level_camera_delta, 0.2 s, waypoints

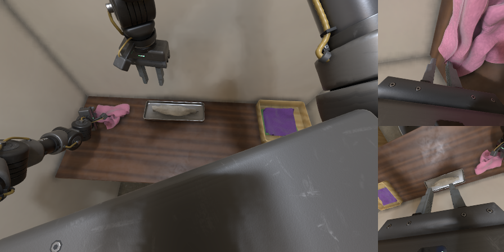R -108 380 353, 0 100 0, -99 0 16, 38. L -511 747 474, -26 54 80, 4 83 -55, 24. Base. Camera 791, 0 89 46, 100 0 0

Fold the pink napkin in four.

L501502500 B500500500
